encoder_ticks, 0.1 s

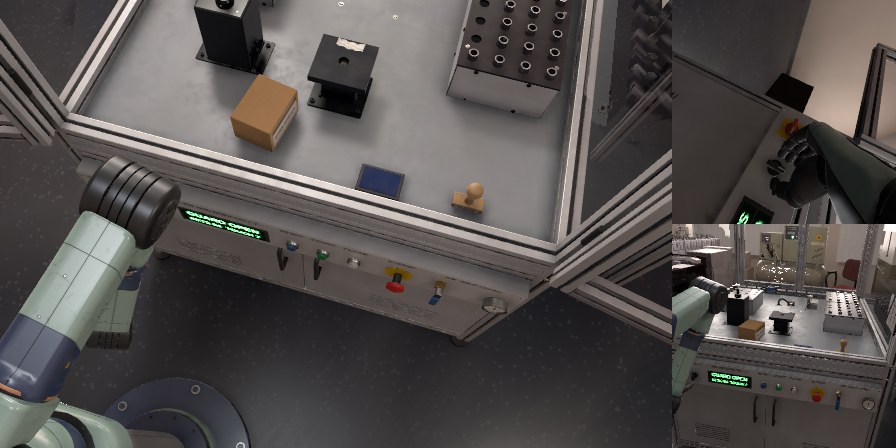R joints 11 80 13 124 -27 -87 -104, 462 91 622, 92 -23 -32, 22 97 -6, 29, tips 15 25 124, 21 69 125, 4 70 126, -12 70 122, -27 72 109. Camera 167 -399 1683, 39 8 -92, 28 -96 3
2178,2955,2200,3456,1741,1059,859,29,15,25,124,21,69,125,4,70,126,-12,70,122,-27,72,109

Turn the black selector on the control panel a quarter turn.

2167,2968,2196,3443,1742,1053,846,29,15,25,124,21,69,125,4,69,125,-12,70,122,-27,72,109
